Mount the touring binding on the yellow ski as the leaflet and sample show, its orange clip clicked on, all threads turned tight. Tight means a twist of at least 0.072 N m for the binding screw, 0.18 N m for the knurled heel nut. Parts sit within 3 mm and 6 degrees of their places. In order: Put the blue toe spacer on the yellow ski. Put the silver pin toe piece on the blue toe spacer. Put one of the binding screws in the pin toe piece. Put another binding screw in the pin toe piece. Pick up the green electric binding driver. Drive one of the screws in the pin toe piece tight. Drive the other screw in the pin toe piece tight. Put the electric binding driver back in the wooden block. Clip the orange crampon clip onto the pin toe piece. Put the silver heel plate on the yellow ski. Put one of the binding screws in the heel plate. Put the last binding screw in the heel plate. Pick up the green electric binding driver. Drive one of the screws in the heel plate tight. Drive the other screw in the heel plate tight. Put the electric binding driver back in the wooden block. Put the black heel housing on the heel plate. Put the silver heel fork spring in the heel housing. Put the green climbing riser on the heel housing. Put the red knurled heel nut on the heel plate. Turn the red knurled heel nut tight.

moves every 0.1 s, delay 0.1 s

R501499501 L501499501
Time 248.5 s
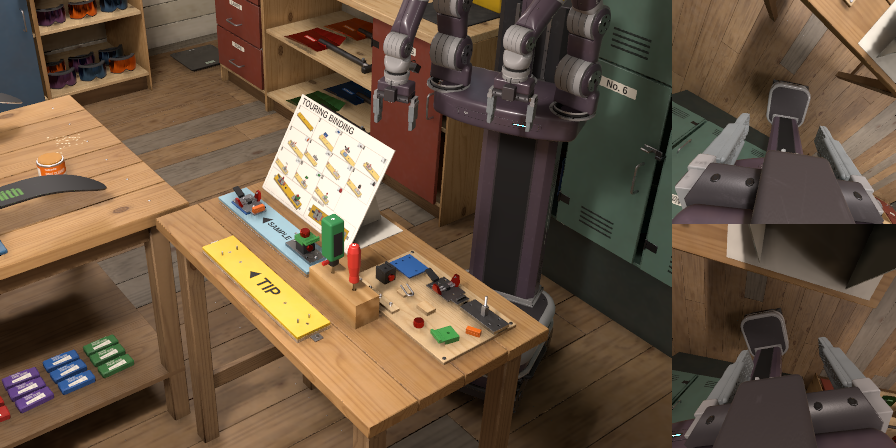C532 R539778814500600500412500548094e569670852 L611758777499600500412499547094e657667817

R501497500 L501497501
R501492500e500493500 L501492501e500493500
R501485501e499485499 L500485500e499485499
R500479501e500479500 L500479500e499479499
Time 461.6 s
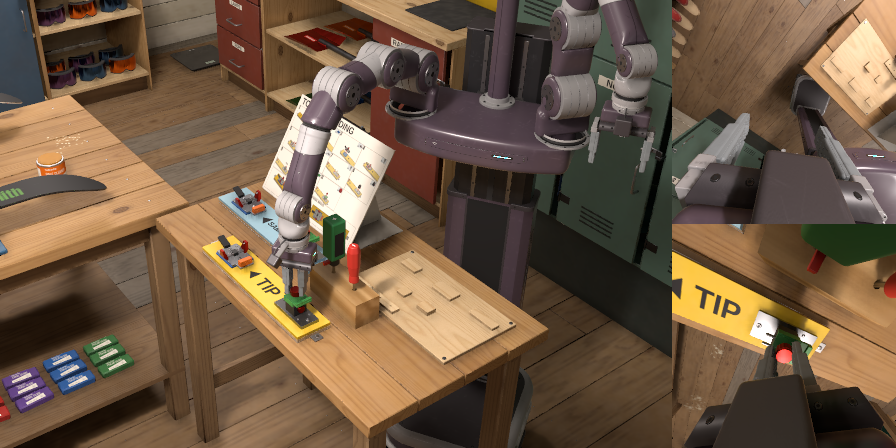C532 R475813668500600500595500470024e499698700 L647726666500600500408500539094e633633724

R500501501500457500509
R500501501500447500500
R500499500500447500500
R501498501500447500500
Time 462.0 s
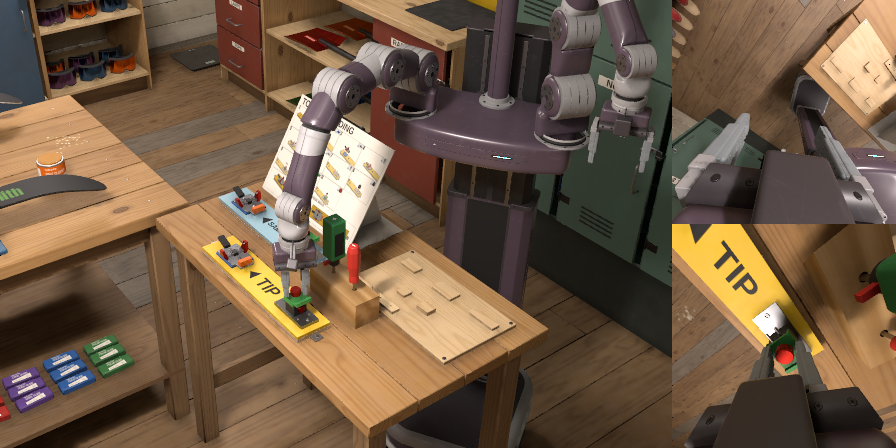C532 R475813668500600500596500528033e499699699 L646726666500600500408500539094e633633724

R501499501500447500500
R501499501500447500500
R500499501500447500500
R500499501500447500500
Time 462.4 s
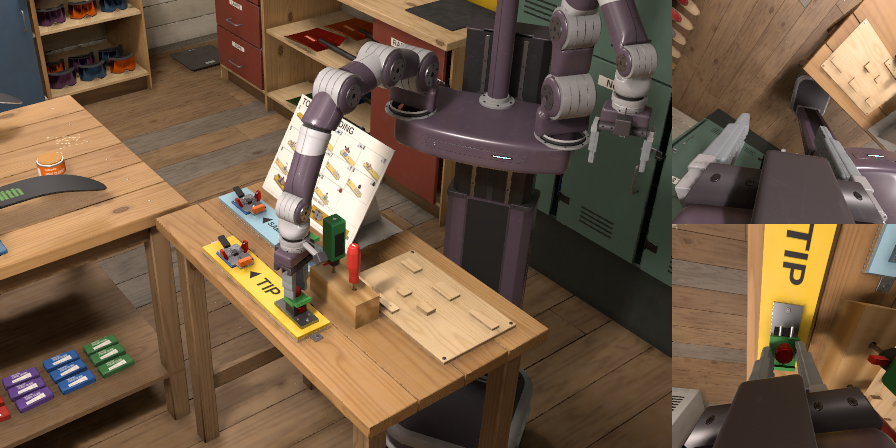C532 R475813668500600500550500587033e499699699 L646726667500600500408500539094e633633724

R500500501500447499500
R501499501500448499500
R501499501500455500481
R500499501500490500500
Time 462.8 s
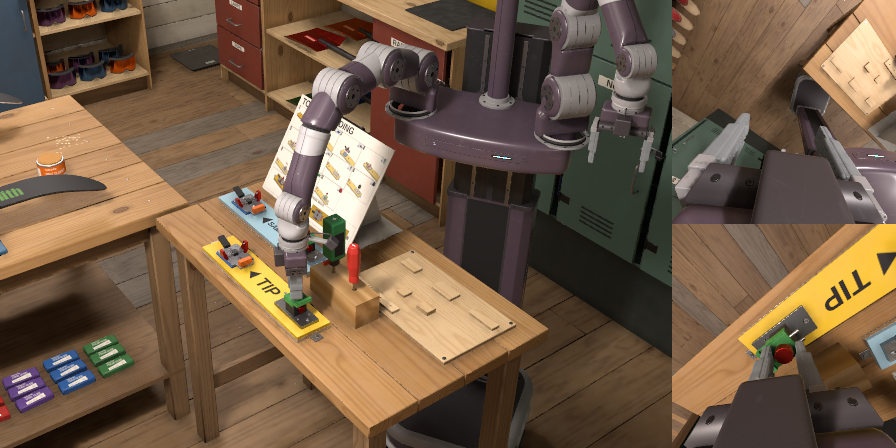C532 R475813668500600500477500597033e499699700 L646726666500600500408500539094e633633724

R500499501500528500500
R500499501500549500500
R500499501500553500500
R500499501500553500500
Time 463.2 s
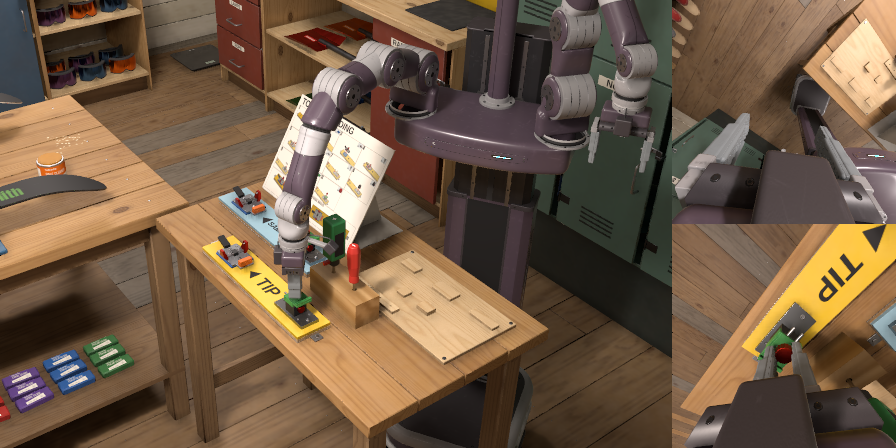C532 R475813668500600500515500599024e499699700 L647726666500600500408500539094e633633724

R500499501500553501500
R500499501500553501500
R500499501500553500500
R500499501500553500500
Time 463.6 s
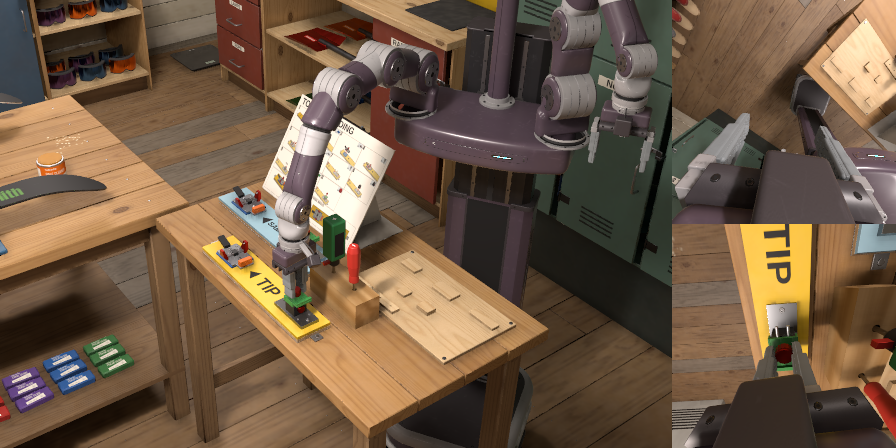C532 R475813668500600500579500561024e499699700 L647726666500600500408500539094e633633724

R500499501500552500500
R500499501500553500500
R500499501500550500500
R500499501500531500500
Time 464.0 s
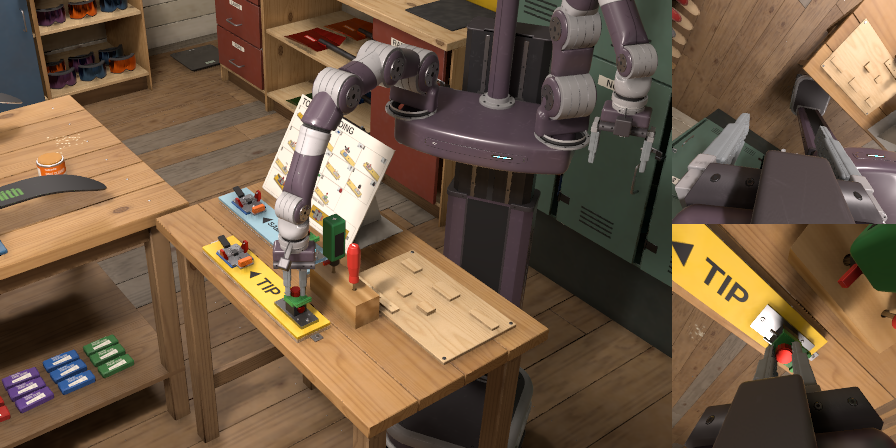C532 R475813668500600500599500489024e499699700 L647726666500600500408500539094e633633724

R500499501500512500500
hold
hold
R500499501500478500510
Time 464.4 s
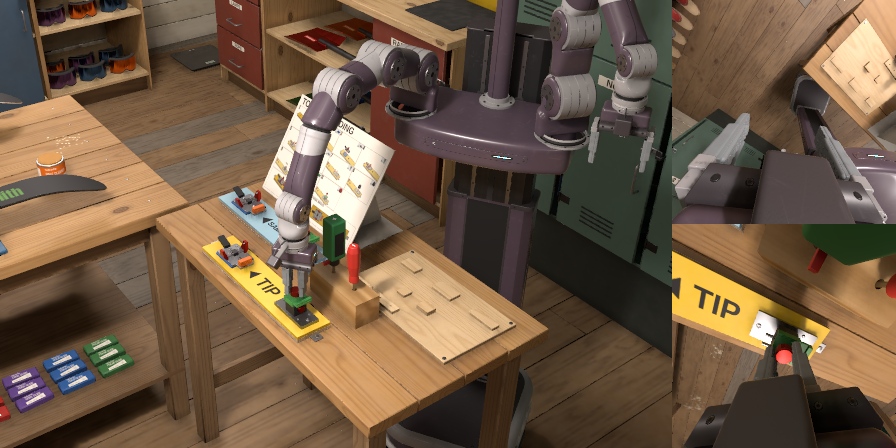C532 R475813668500600500595500470024e499699700 L647726666500600500408500539094e633633724

R500499501500457500509
R500499501500448500500
R501499501500447500500
R501499501500447500500
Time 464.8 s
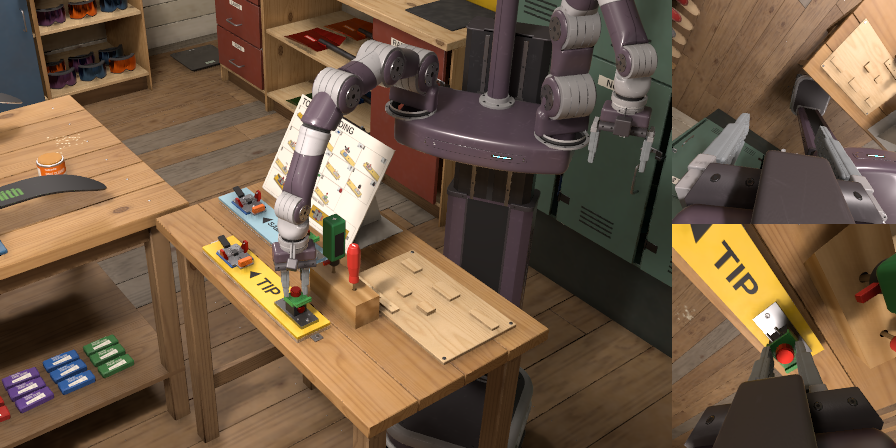C532 R475813668500600500596500528033e499699700 L646726666500600500408500539094e633633724

R501499501500447500500
R500499501500448500500
R500500501500448500500
R500500501500447500500
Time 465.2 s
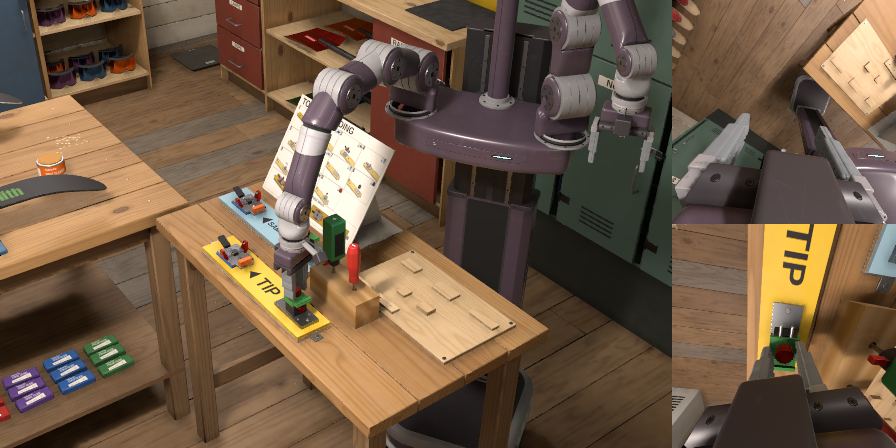C532 R475813668500600500550500587033e500699700 L646726666500600500408500539094e633633724

R501499501500447500500
R501499500500447500500
R501499501500454500481
R500499501500490499500
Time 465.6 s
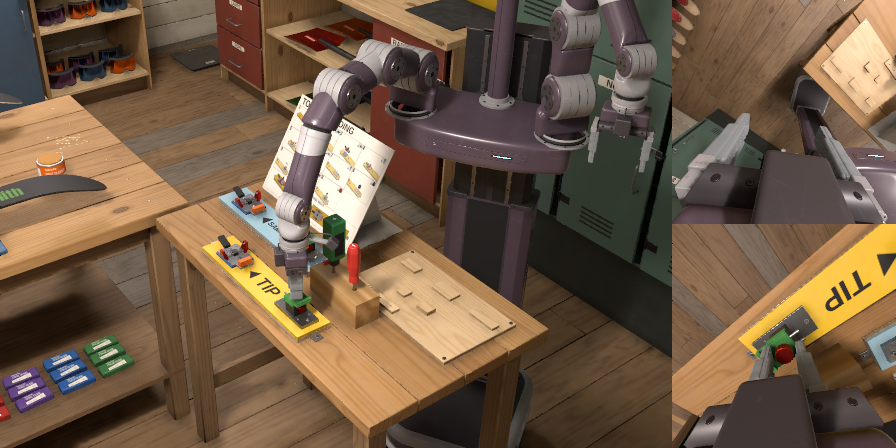C532 R475813668500600500476500597033e500699700 L646726666500600500408500539094e633633724

R500499501500529500500
R500499501500549500500
R500499501500553500500
R500499501500553500500
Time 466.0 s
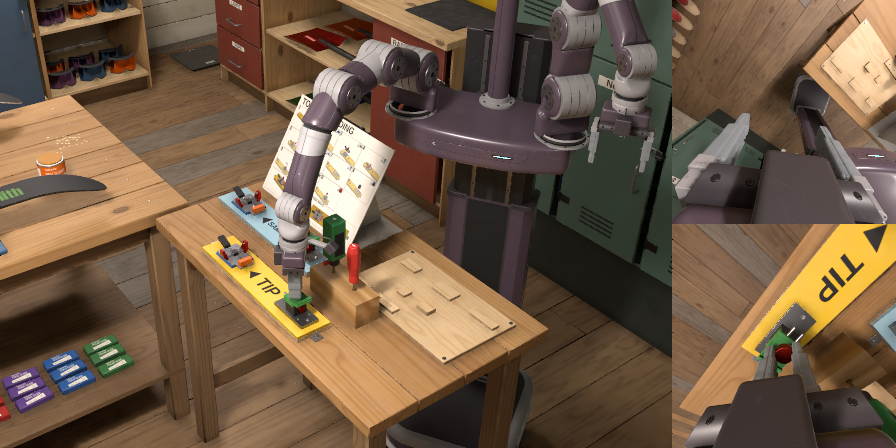C532 R475814668500600500514500599024e500699700 L647726666500600500408500539094e633633724

R500499501500553500500
R500499501500553500500
R500499501500553500500e498497497 Le500500500
R500498501500553500500
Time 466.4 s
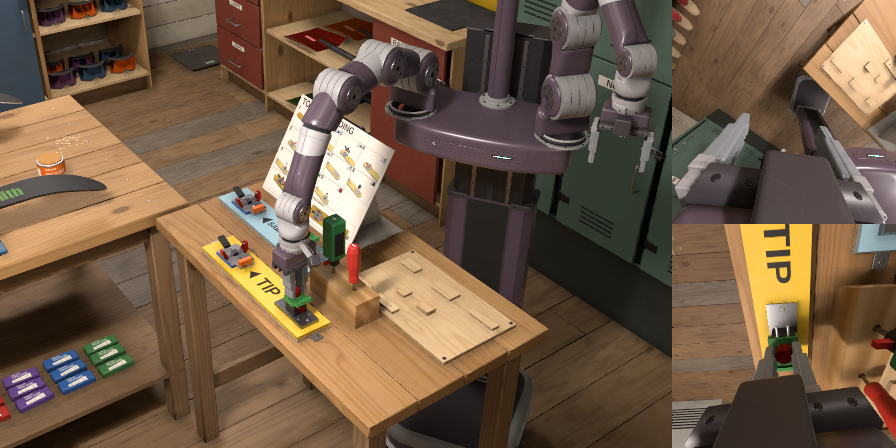C532 R475814668500600500579500561024e500699700 L647726666500600500408500539094e633633724

R500498501500553500500
R500498501500553500500
R500498501500549500500
R500498501500531500500
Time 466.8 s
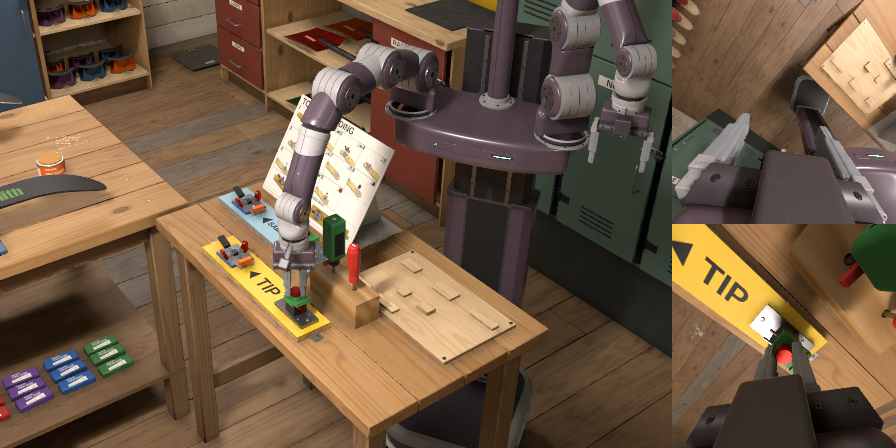C532 R475814668500600500599500489024e499699699 L646726666500600500408500539094e633633724

R500498501500512500500
hold
hold
R500499501500479500510
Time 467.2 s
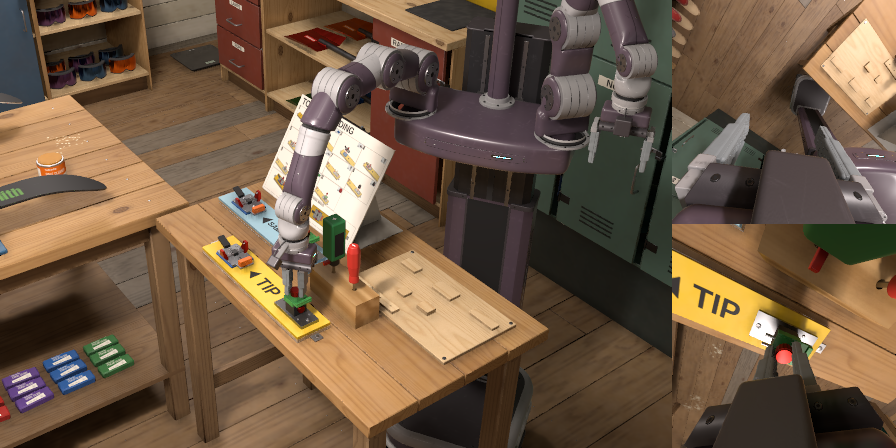C532 R475814668500600500596500471024e499699699 L646726666500600500408500539094e633633724

R500499501500457500509
R500499502500448500500
R501499501500447500500
R501499501500447500500
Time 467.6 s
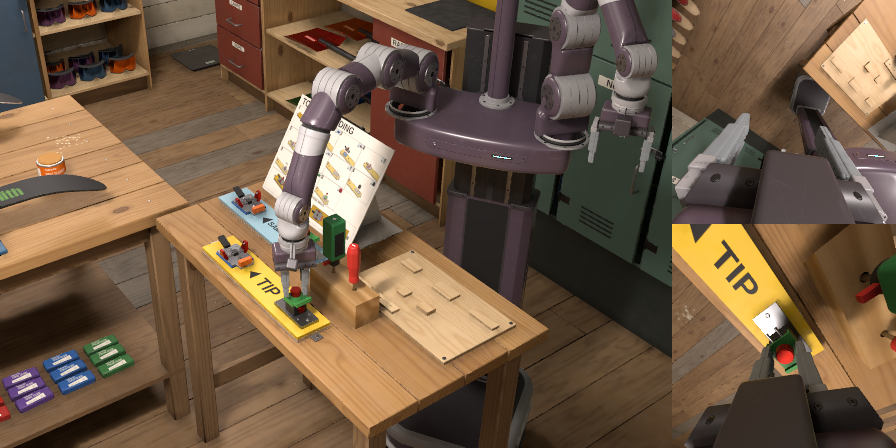C532 R475814668500600500596500528033e499699699 L646726667500600500408500539094e633633724

R501499500500447500500
R500499501500448500500
R500499501500448500500
R500499501500447500500
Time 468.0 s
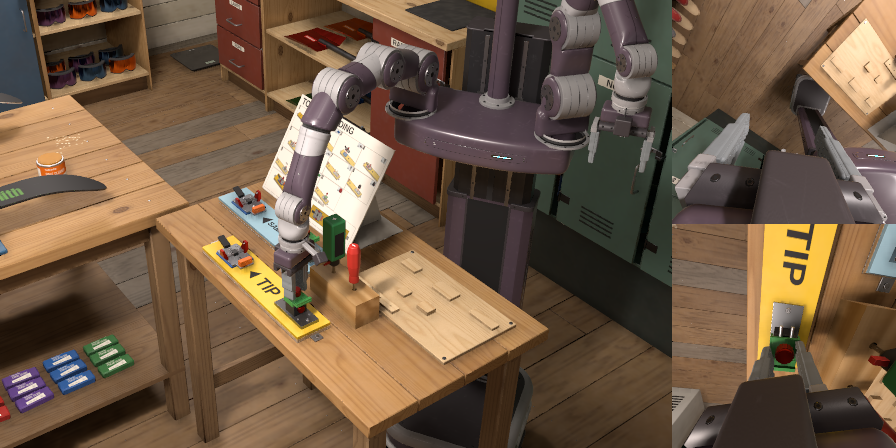C532 R475814668500600500550500587033e499699699 L646726666500600500408500539094e633633724

R501499501500447500500
R501499501500448500500
R501499501500455500481
R501499501500490500500
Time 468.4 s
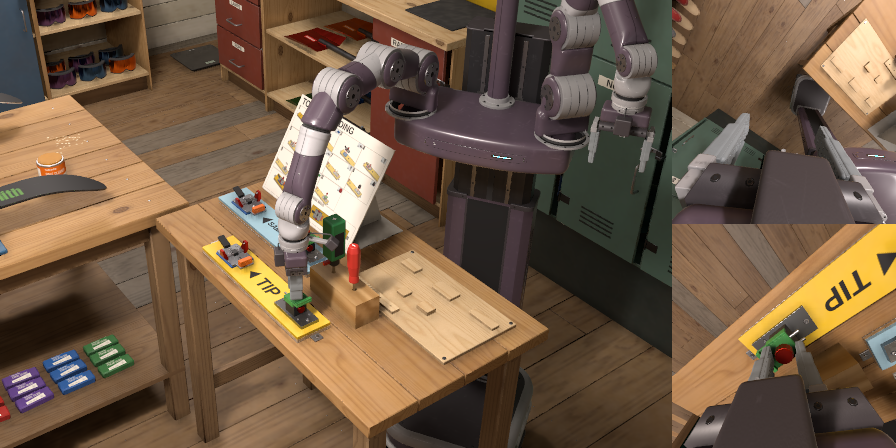C532 R475813668500600500477500597033e499699699 L646726666500600500408500539094e633633724

R501500501500528500500
R500500501500549500500
R500499501500553500500
R500499501500553500500
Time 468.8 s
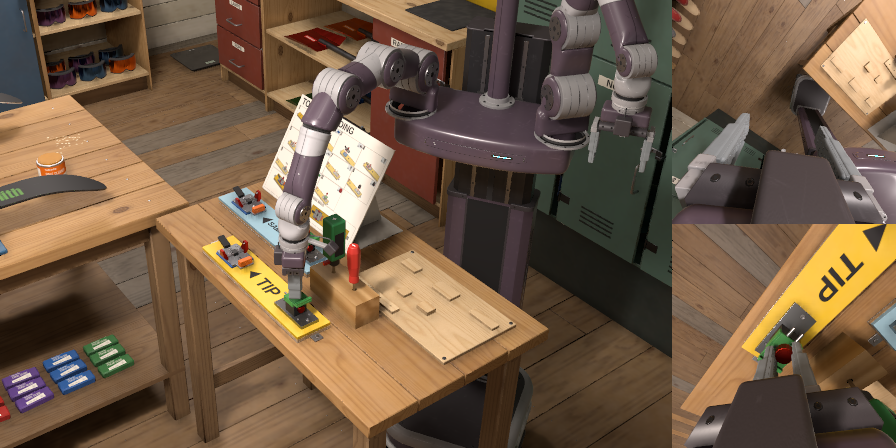C532 R475814668500600500515500599024e499699699 L646726666500600500408500539094e633633724

R500499501500553500500
R500499501500553500500
R500499501500553500500
R500499501500552500500
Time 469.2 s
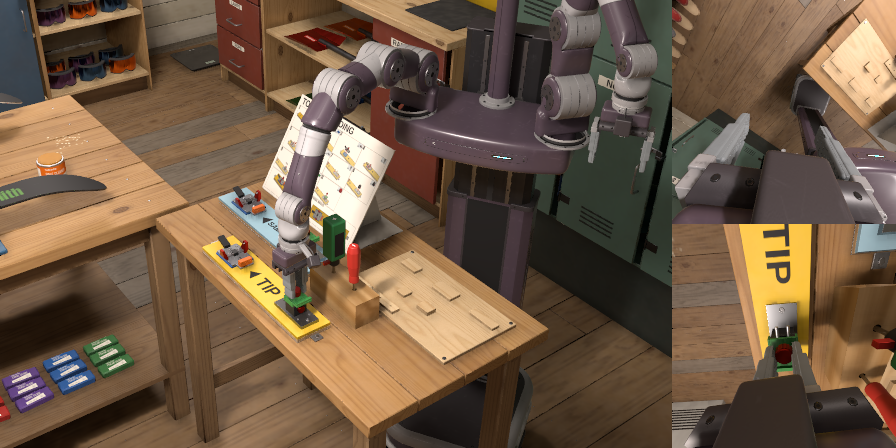C532 R475814668500600500580500560024e499699700 L647726666500600500408500539094e633633724

R500499501500552500500
R500499501500553500500
R500499501500550500500
R500498501500532500500
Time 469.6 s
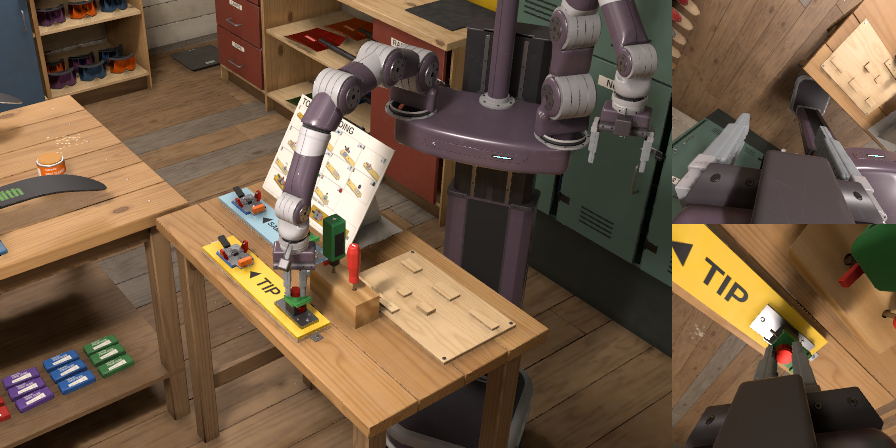C532 R475814668500600500599500489024e499699700 L647726666500600500408500539094e633633724

hold
hold
hold
R500499501500479500510
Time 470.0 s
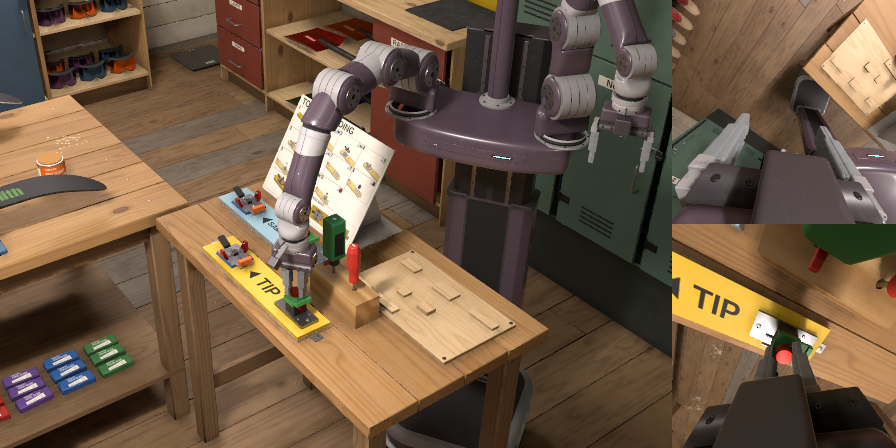C532 R475814668500600500595500470024e499699700 L646726666500600500408500539094e633633724

R500499501500457500509
R500499501500447500500
R501500501500447500500
R501499501500447500500
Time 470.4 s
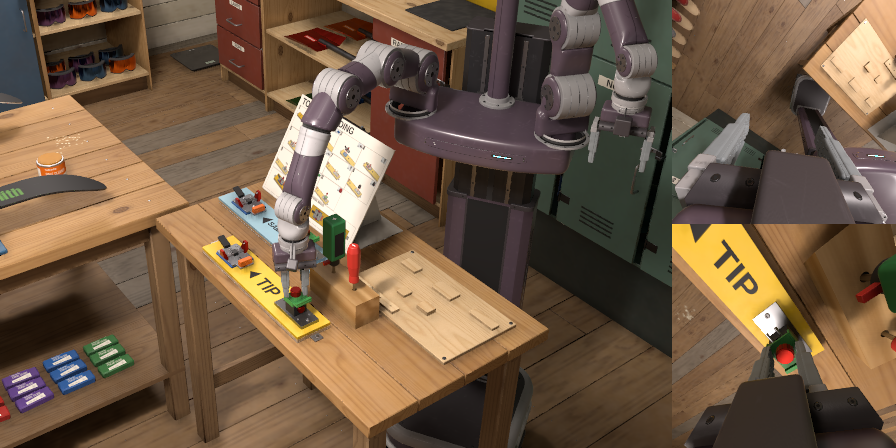C532 R475814668500600500596500528033e499699700 L646726667500600500408500539094e633633724

R501499501500447500500
R500499501500447500500
R500499501500447500500
R500499501500447500500
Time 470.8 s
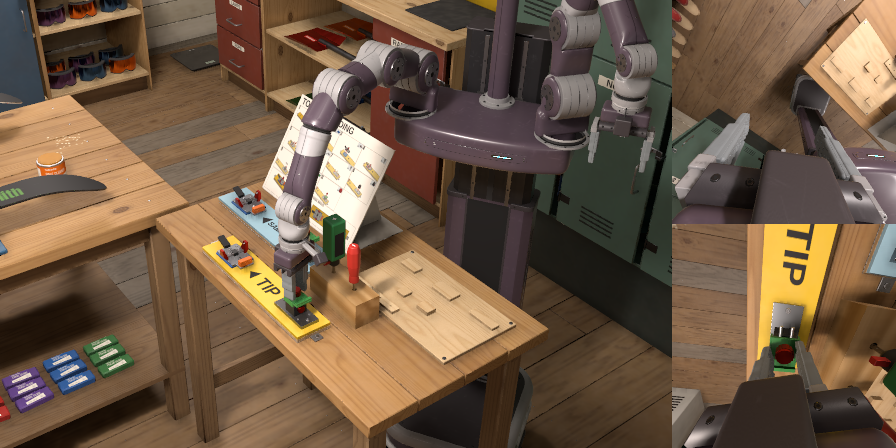C532 R475814668500600500549500587033e499699700 L646726666500600500408500539094e633633724

R501499501500448500500
R501499501500448500500
R501499501500454499481
R500499501500490499500
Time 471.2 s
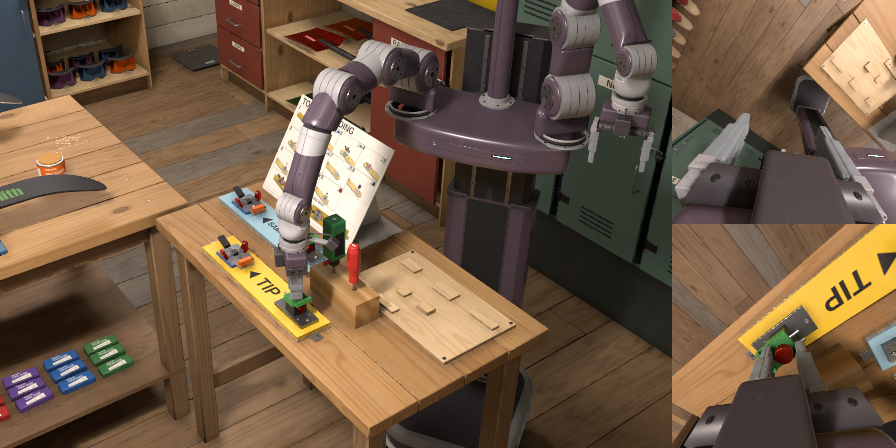C532 R475814668500600500477500597033e500699700 L646726666500600500408500539094e633633724

R500499501500529500500
R500499501500549501500
R500499501500553500500
R500499501500553500500
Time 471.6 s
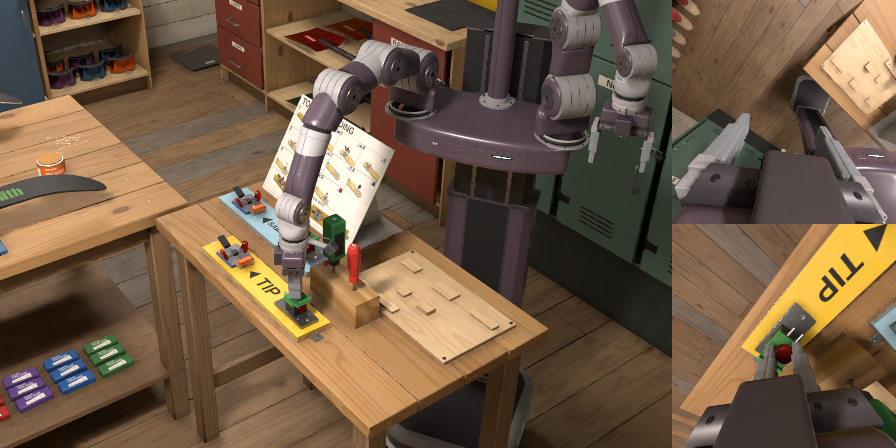C532 R475814668500600500515500599024e500699700 L647726666500600500408500539094e633633724

R500499501500553500500
R500499501500553500500
R500499501500553500500
R500499501500553500500
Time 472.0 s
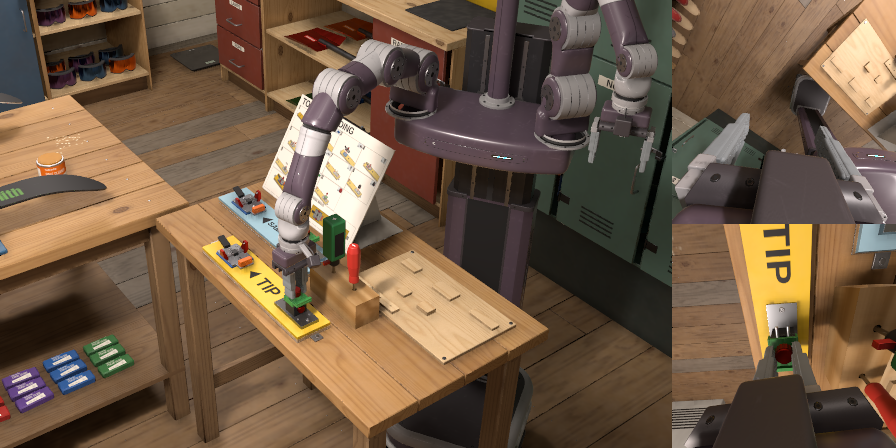C532 R475814668500600500580500561024e499700700 L647726666500600500408500539094e633633724

R500499501500553500500
R500499501500553500500
R500499501501549500500
R500499501501531500500
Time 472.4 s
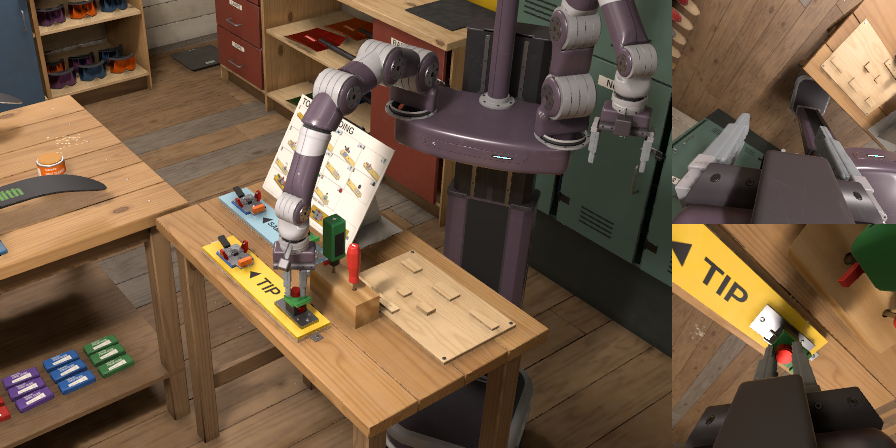C532 R475814668500600500599500489024e499700700 L647726666500600500408500539094e633633724

R500499501500512500500
hold
hold
R500499501500479500510e498498497 Le500500500
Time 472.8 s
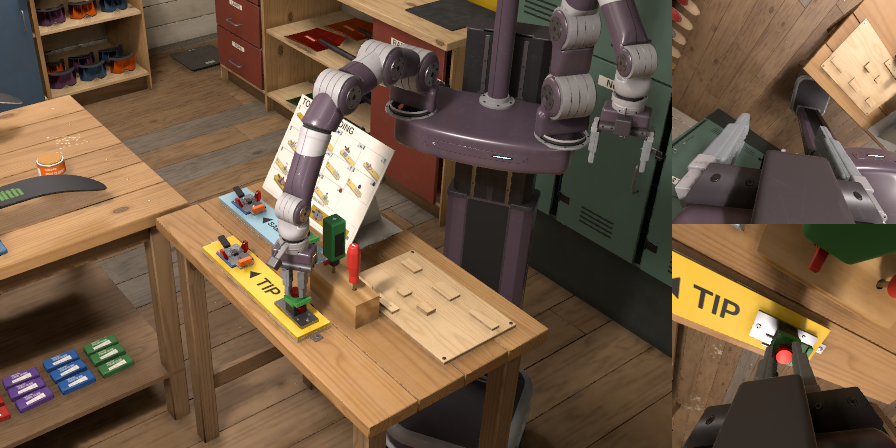C532 R475814668500600500596500470024e500700700 L646726666500600500408500539094e633633724

R500499501500457500509
R500499501500448500500
R501499501499447500500
R501499501500447500500
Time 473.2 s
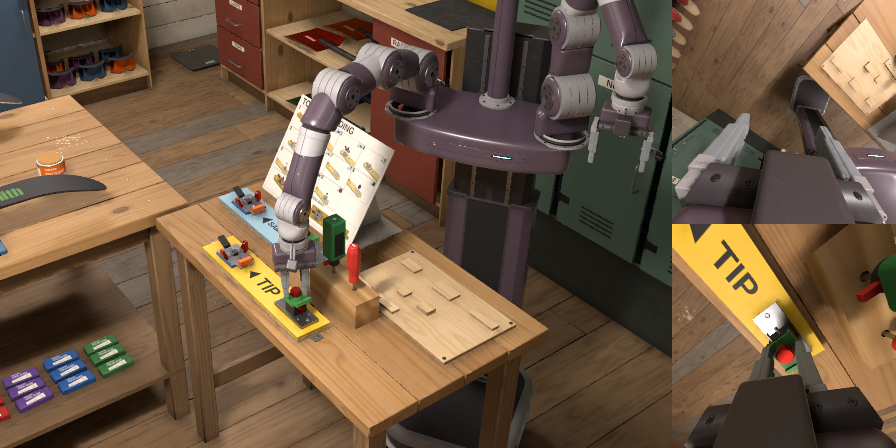C532 R475814668500600500596500527033e499699699 L646726666500600500408500539094e633633724

R501499501500447500500
R500499501500447500500
R500499501500447500500
R500499501500447500500
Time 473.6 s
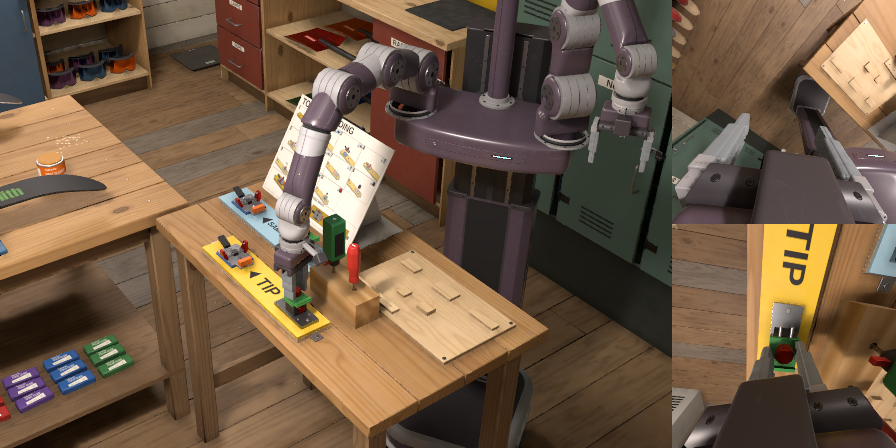C532 R475814668500600500550500587033e499699699 L646726666500600500408500539094e633633724

R501499501500447500500
R501499501500448500500
R501499501500455499481
R500499501500490500500
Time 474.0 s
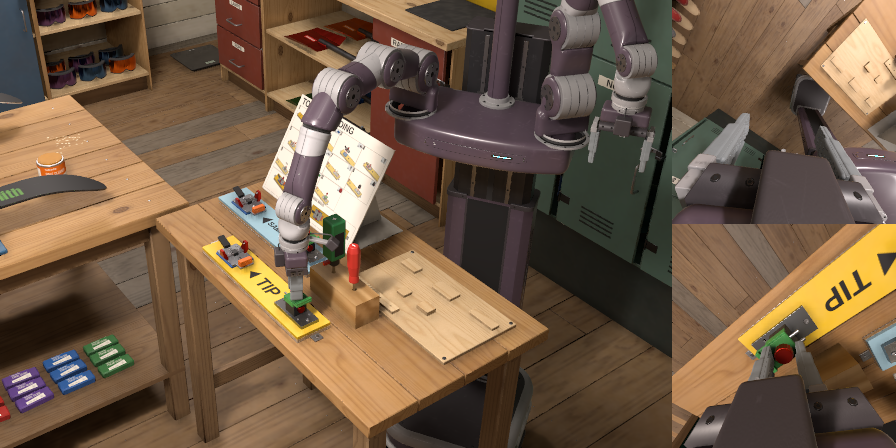C532 R475814668500600500476500597033e499699699 L646726666500600500408500539094e633633724

R500499501500528500500
R500499501500549500500
R500499501500553500500
R500499501500553500500
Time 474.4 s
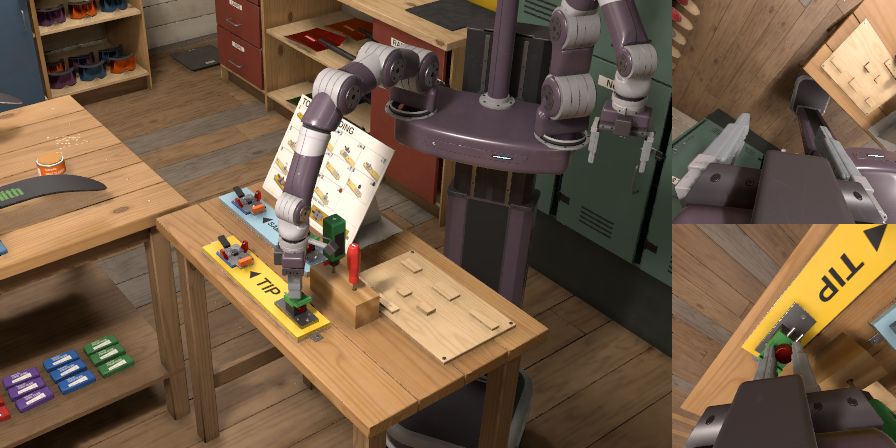C532 R475814668500600500515500599024e499699700 L647726666500600500408500539094e633633724

R500499501500553500500
R500499501500553500500
R500499501500553500500
R500499501500553500500
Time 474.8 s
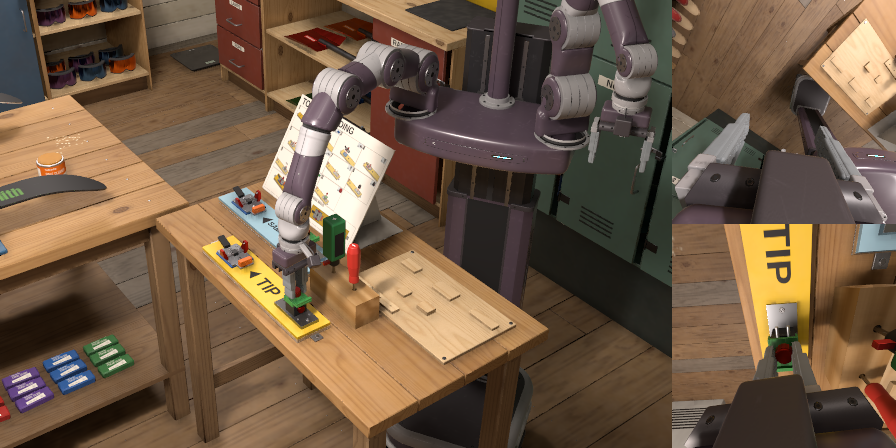C532 R475814668500600500580500561024e499699700 L647726666500600500408500539094e633633724

R500499501500553500500
R500499501500553500500
R500499501500549500500
R500499501500531500500
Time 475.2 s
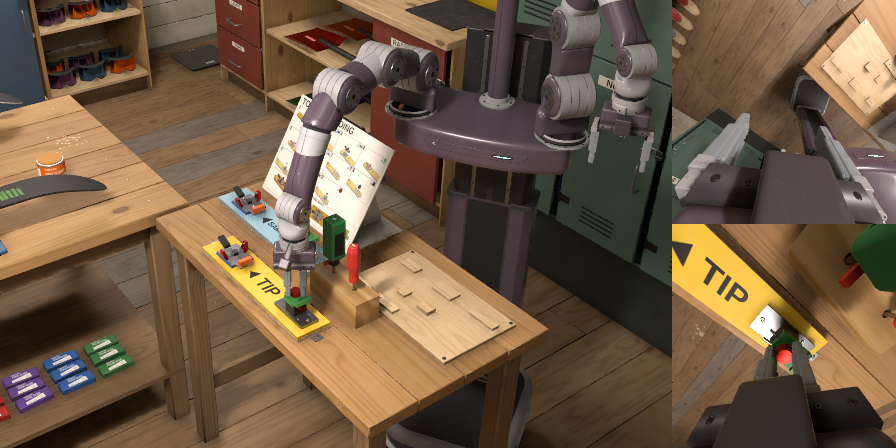C532 R475814668500600500599500489024e499699700 L647726666500600500408500539094e633633724

R500499501500512500500
hold
hold
R500499501500479500510
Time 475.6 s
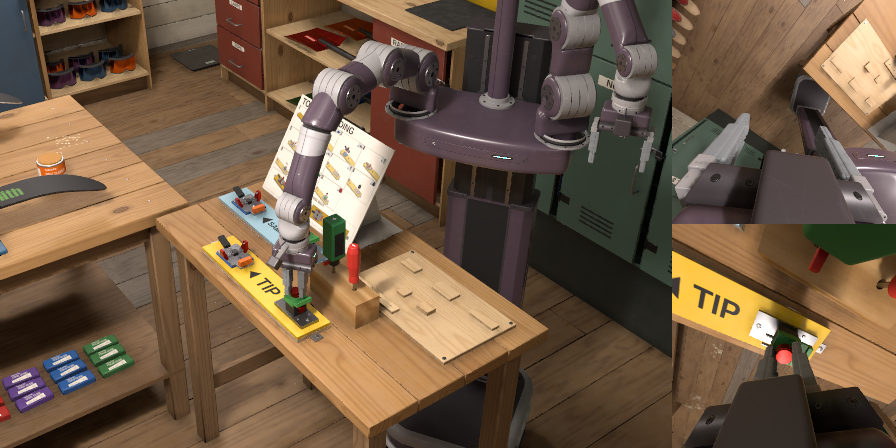C532 R475814668500600500596500470024e499699700 L647726666500600500408500539094e633633724

R500499501500458500509
R500499501500448500500
R501499501500447500500
R501499501500447500500
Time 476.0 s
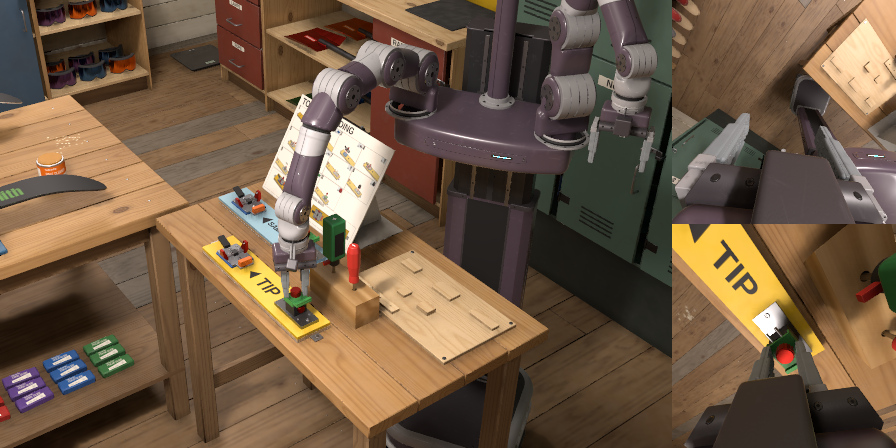C532 R475814668500600500596500527033e499699700 L646726666500600500408500539094e633633724

R501499501500447500500
R500499501500447500500
R500499501500447500500
R500499501500447500500
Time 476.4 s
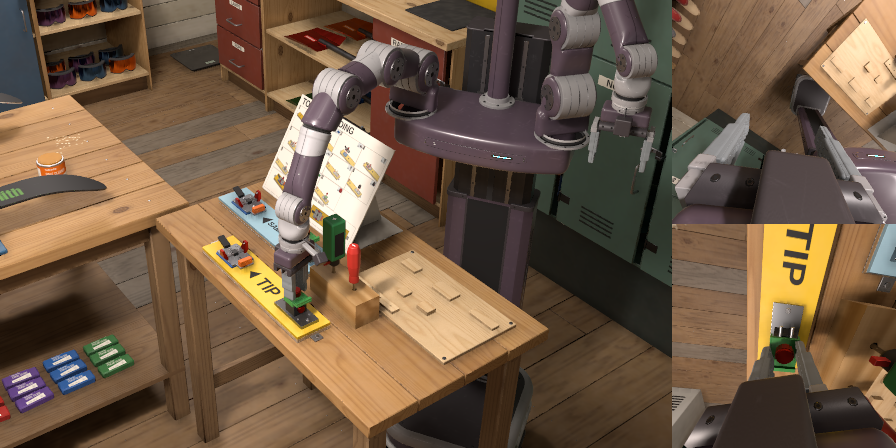C532 R475814668500600500550500587033e499699700 L646726666500600500408500539094e633633724

R501499501500447500500
R501499501500447500500
R501499501500455500481
R500499501500490500500
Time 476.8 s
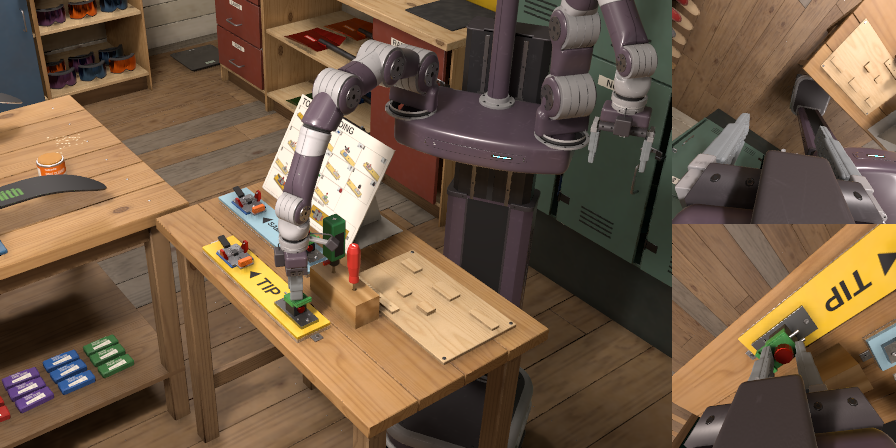C532 R475814668500600500476500597032e500699700 L646726666500600500408500539094e633633724

R500499501500529500500
R500499501500549500500
R500499501500553500500
R500499501500553500500
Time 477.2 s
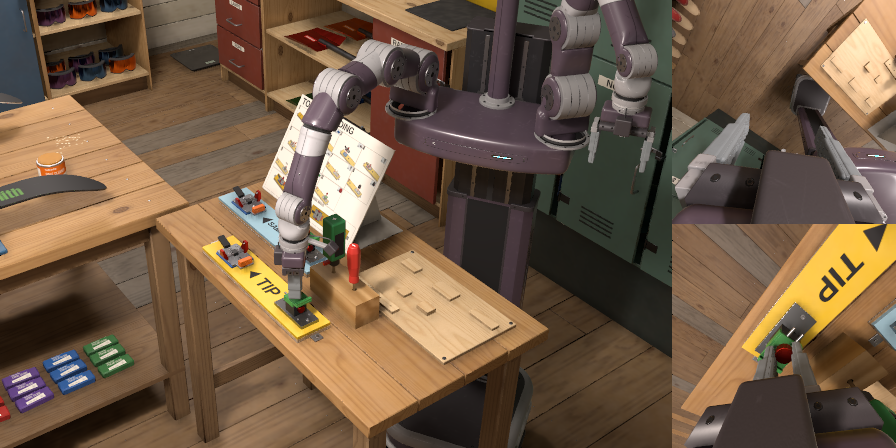C532 R475814668500600500515500599024e500699700 L647726666500600500408500539094e633633724

R500499501500553500500
R500499501500553500500
R500499501500553500500
R500499501500553500500
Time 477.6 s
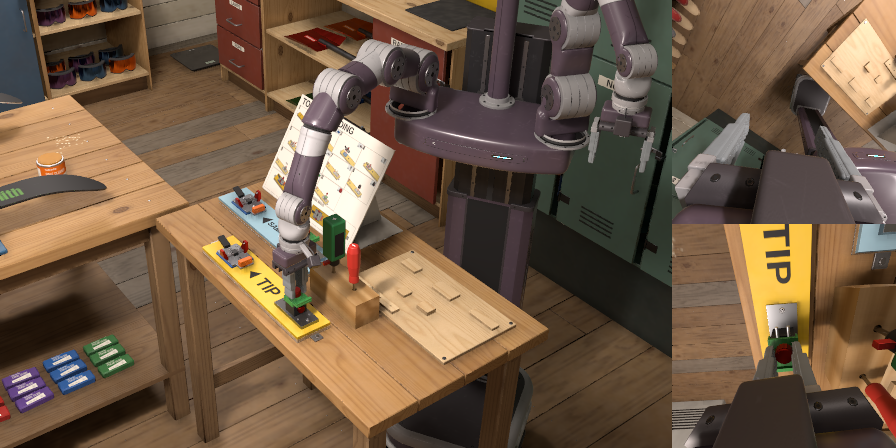C532 R475814668500600500580500560024e500699700 L647726666500600500408500539094e633633724

R500499501500553500500
R500499501500552500500
R500499501500549500500e498498498 Le499500500
R500499501500532500500
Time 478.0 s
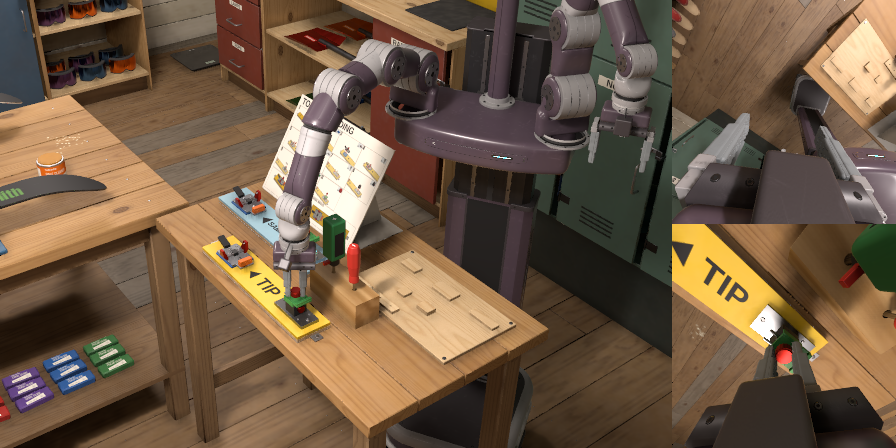C532 R475814668500600500599500489024e500700700 L647726666500600500408500539094e633633724

hold
hold
R500499501500500500500
hold
R500499501500496500510
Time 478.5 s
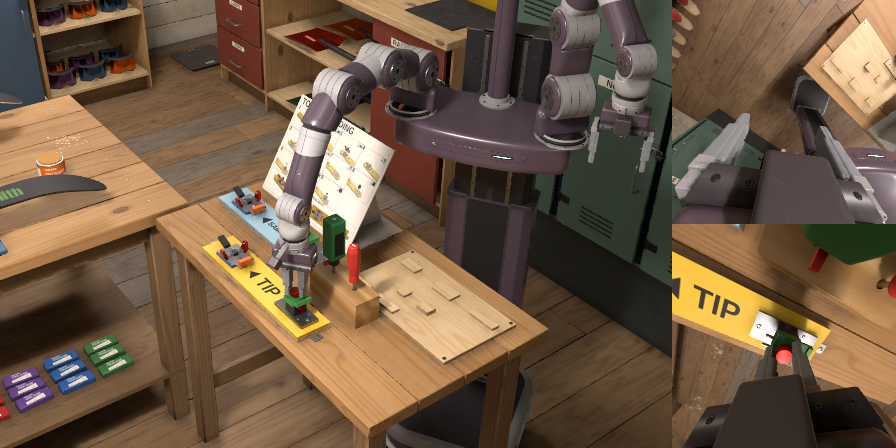C532 R475814668500600500595500470024e499699699 L647726666500600500408500539094e633633724

R500499501500479500509
R500499501500460500500
R501499501500449500500
R501499501500447500500
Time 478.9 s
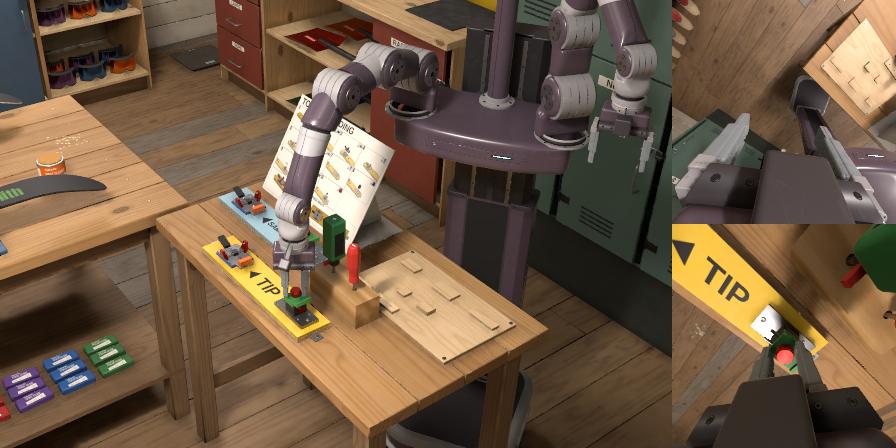C532 R475814668500600500600500508033e499699699 L646726666500600500408500539094e633633724

R501499501500447500500
R500499501500447500500
R500499501500447499500
R500499501500447499500
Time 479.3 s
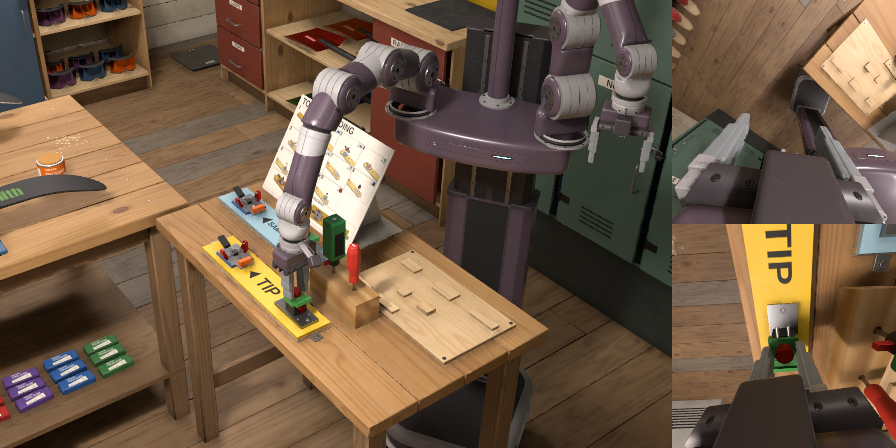C532 R475814668500600500565500576033e499699699 L646726666500600500408500539094e633633724

R501499501500448500500
R501499501500447500500
R501499501500447500500
R500499501500454500481
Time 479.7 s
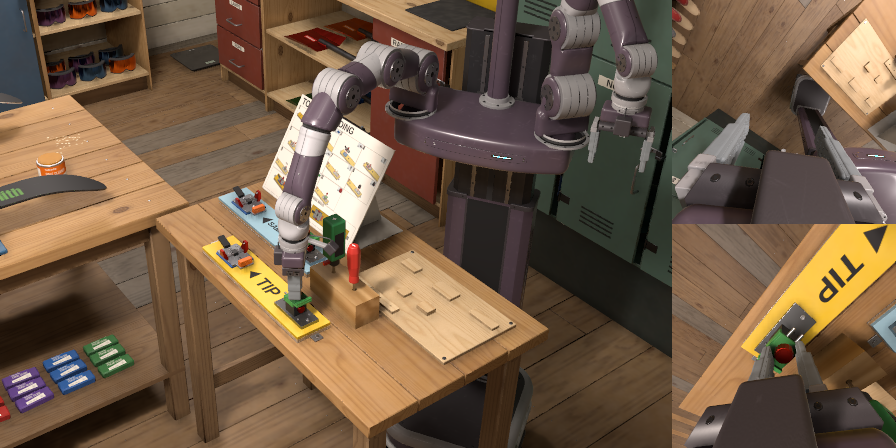C532 R475814668500600500494500600033e499699700 L646726666500600500408500539094e633633724

R500499500500490500500
R501499501500529500500
R501499501500549500500
R501499501500553500500
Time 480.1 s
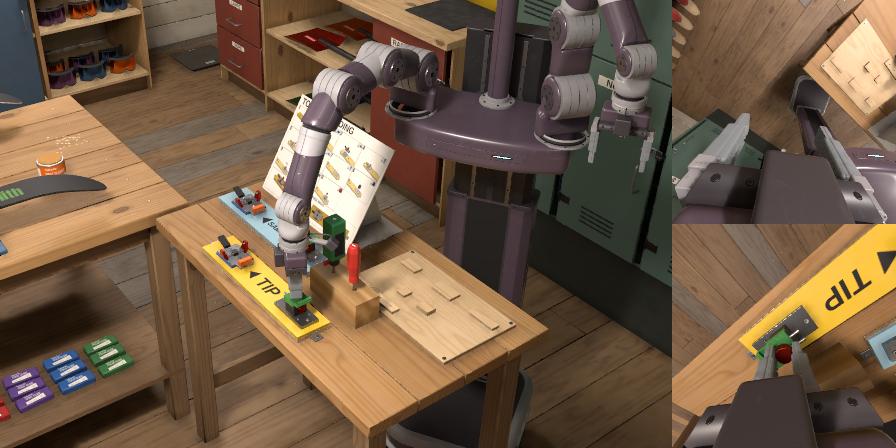C532 R475814668500600500496500600024e499699700 L646726666500600500408500539094e633633724

R501499501500553500500
R501499501500553500500
R501499501500553500500
R500499501500553500500
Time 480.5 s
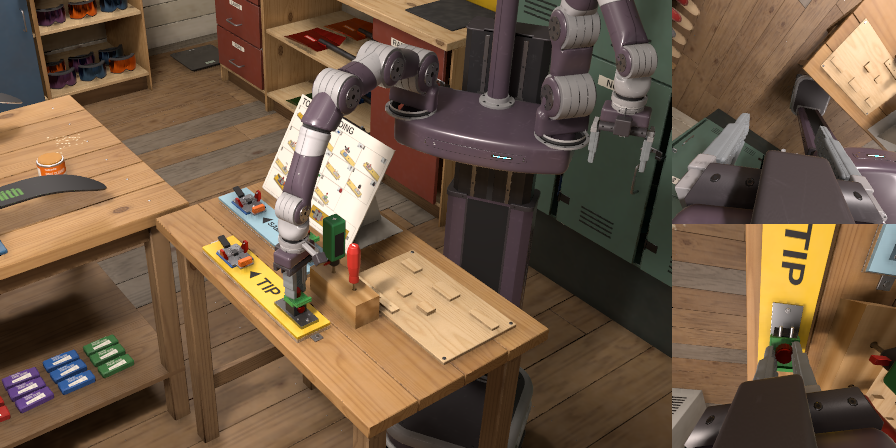C532 R475814668500600500567500575024e499699700 L646726667500600500408500539094e633633724

R500499501500553500500
R500499501500553500500
R500499501500553500500
R500499500500549500500
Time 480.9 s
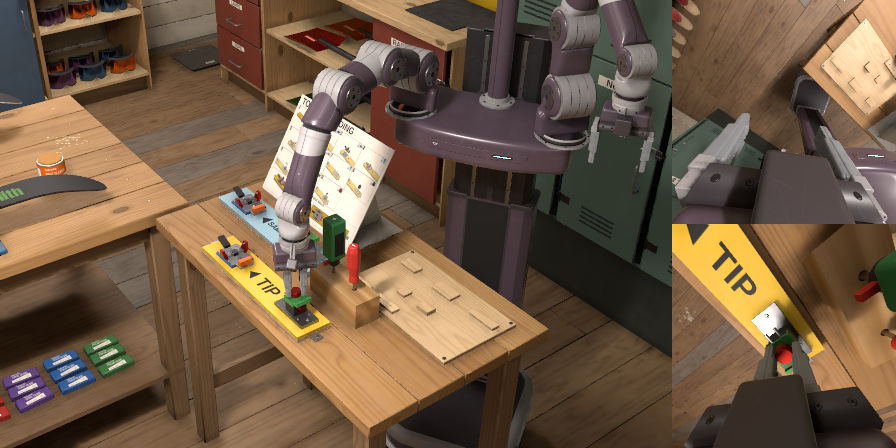C532 R475814668500600500600500507024e499699700 L647726666500600500408500539094e633633724

R500499500500531500500
R500499500500512500500
hold
hold
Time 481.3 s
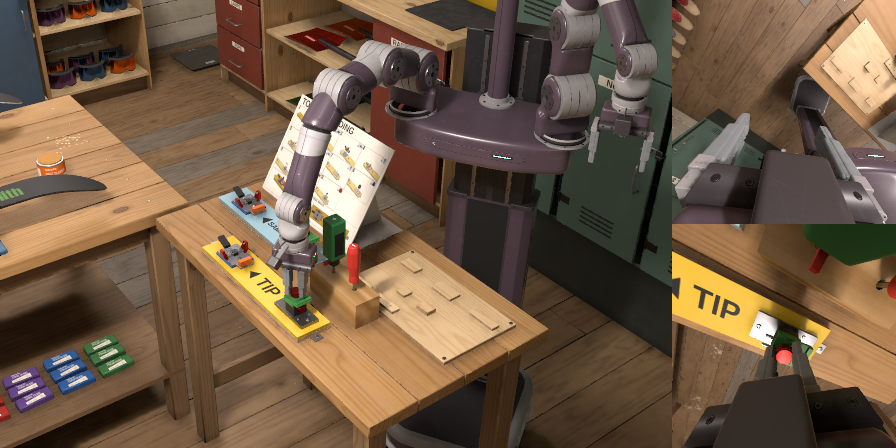C532 R475814668500600500595500470024e499699700 L646726667500600500408500539094e633633724

R500499501500479500510
R500499501500457500509
R500499501500447500500
R501499501500447500500
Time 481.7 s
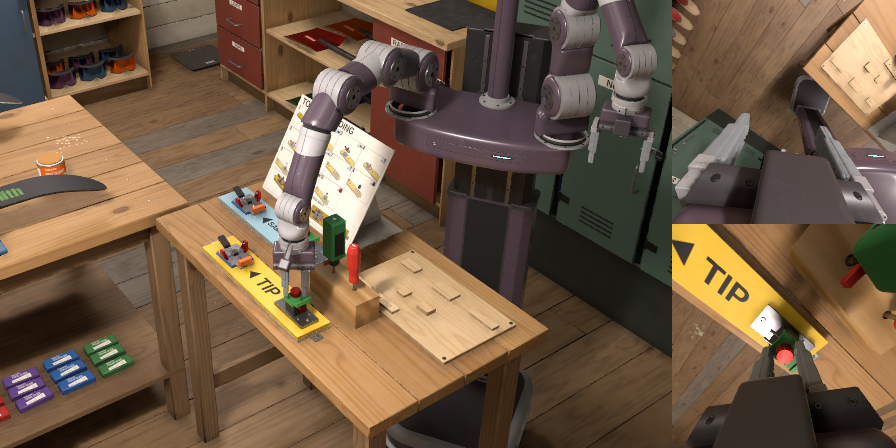C532 R475814668500600500600500509033e499699700 L646726666500600500408500539094e633633724

R501499501500447500500
R501499501500447500500
R500499501500448500500
R500499501500448500500
